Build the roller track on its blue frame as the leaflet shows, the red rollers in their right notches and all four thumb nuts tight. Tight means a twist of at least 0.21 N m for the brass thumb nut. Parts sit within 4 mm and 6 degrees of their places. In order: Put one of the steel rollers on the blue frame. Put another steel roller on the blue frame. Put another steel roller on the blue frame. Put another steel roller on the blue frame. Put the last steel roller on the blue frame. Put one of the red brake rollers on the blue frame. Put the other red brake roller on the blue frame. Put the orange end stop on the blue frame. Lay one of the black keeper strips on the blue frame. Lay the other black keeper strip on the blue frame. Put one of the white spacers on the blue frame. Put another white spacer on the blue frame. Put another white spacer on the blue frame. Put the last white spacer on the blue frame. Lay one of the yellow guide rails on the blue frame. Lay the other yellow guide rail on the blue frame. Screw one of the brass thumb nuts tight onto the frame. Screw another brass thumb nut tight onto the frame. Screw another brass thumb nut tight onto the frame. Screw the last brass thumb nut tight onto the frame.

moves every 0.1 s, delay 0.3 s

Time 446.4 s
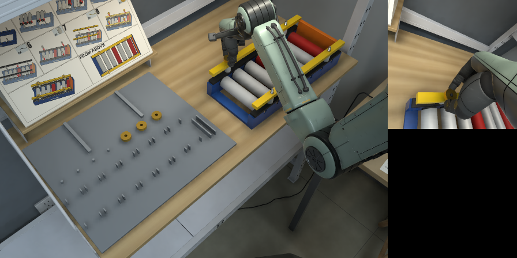C553 R525682453500600500484500599011t516535648i521576650m508554575r486552567e572656353

R501500500500511500500
R501500500500511500500
hold
hold
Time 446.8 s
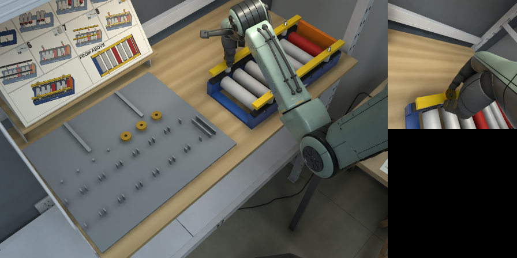C553 R525682453500600500500500600011t517535648i521576650m508554575r486552567e570655353

hold
R501500500500505500500
R501499500500509500500t513529489i504474490
R501499500500511499500
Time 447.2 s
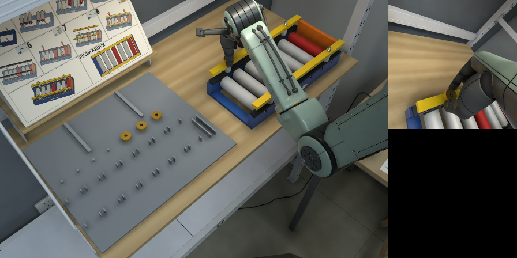C553 R525682453500600501507500600011t516535648i521576650m508554575r486552567e569655354

R501500500500510499500
R502499500500506500500
hold
R503499499500502500500
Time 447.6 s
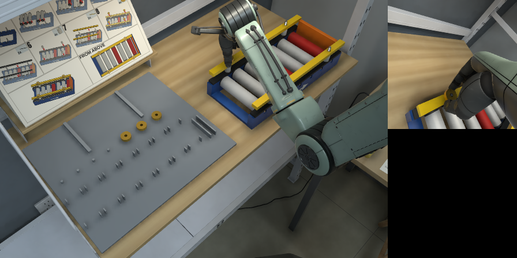C553 R524682453500600501518499598011t518535648i521576650m508554575r486552567e568655354

hold
R501499500500500500500 B500500500
hold
hold
Rt512529490
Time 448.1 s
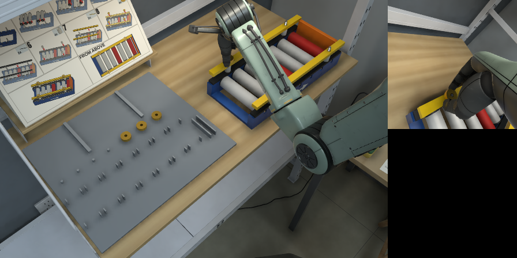C553 R524682453500600500520500598011t519535648i521576650m508554575r486552567e567654355

R500500500500500500500
hold
R501500500
hold
R500500500500500500500
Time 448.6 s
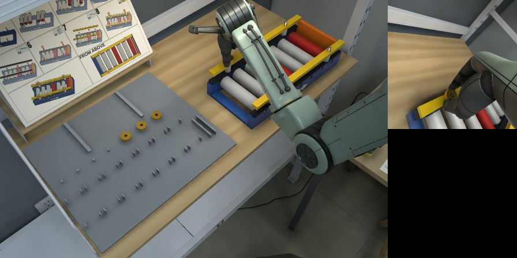C553 R524682453501600500519500598011t519535648i521576650m508554575r486552567e567654355

hold
hold
hold
hold
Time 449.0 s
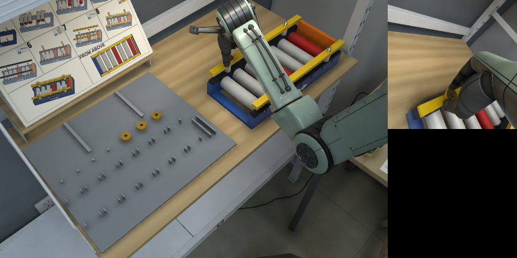C553 R524682453501600500517500599011t519535648i521576650m508554575r486552567e567654355

R501500500500502500500t507517496i502486496
R502499500500504501500t501502500i500499500
R503499500500505501500t500499500i500501500
hold
Rt500500499i500500499
Ri500500499
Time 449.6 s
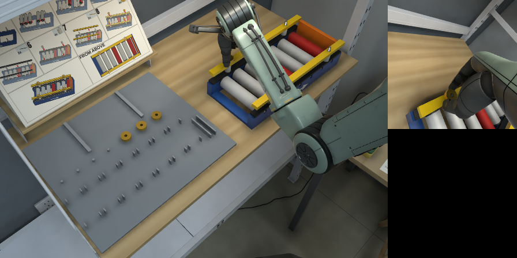C553 R524681453500600500520500598013t519533649i521577650m508554575r486552567e567654355

Rt499497500i499503500
Rt500495500i499506500m500499506r500498505
Rt499495500i499506500m500498509r500496508
Rt500498500i500503500m500498509r500498509
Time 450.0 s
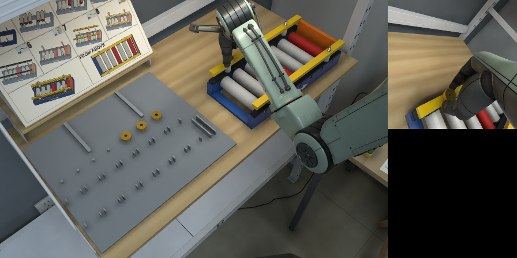C553 R525681453500600500522500598016t520532648i521579649m508554575r486552567e567654355

Rm500500507r500499507
Rm500501505
R500499500m500500503r500500502
R500497500m499500502r500500501
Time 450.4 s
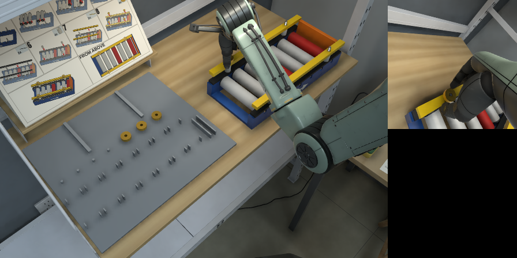C553 R525681453500600500522500598022t519527648i520585650m508552585r486549576e567654355

R500493500
R500485500
R495479497500497500500
R486479491500491500500
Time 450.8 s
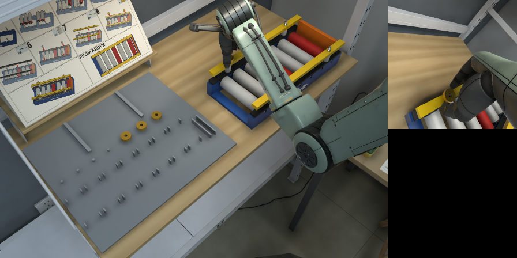C553 R525681453500600500522500598022t519527648i520585650m508552589r487549579e567654355

R476488483500487500500
R467502476500484500500
R461513473500482500500
R459516473500482500500
